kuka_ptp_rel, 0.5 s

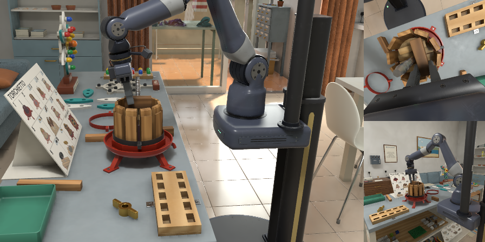R joints -20 38 72 4 80 19, 493 175 215, -19 0 -98, 0 100 0, 24. Torso joints 517. Base. Camera 493 1378 587, -13 -93 -35, -99 13 2

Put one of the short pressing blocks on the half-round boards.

PTP_REL {A1 -0.08, A2 1.07, A3 0.90, A4 -0.02, A5 -1.91, A6 -0.30}
GRIP(0.0)
